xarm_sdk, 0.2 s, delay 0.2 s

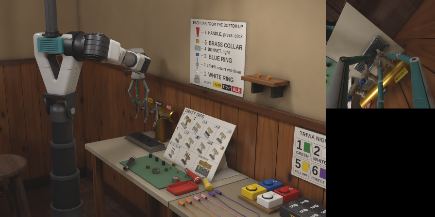R 708 -28 239, 0 0 -100, 91 -41 0, 47, tips 0 -30 199, 26 15 199, -26 15 199. Base. Camera -1595 -1310 882, 87 42 -25, 43 -90 0
arm.set_servo_cartesian([707.8, -28.2, 239.2, -179.9, 0.1, 66.0])
arm.set_gripper_position(230)
arm.move_thumb(0.0, -29.8, 199.1)
arm.move_index(26.0, 15.2, 199.0)
arm.move_middle(-26.1, 15.1, 199.1)
base.move(0.0, 0.0, 0.0)

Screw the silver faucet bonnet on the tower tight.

arm.set_servo_cartesian([707.7, -28.5, 239.7, -179.8, 0.1, 122.7])
arm.set_gripper_position(231)
arm.move_thumb(0.0, -30.1, 199.1)
arm.move_index(26.1, 15.2, 199.0)
arm.move_middle(-27.0, 14.5, 199.1)
base.move(0.0, 0.1, 0.0)
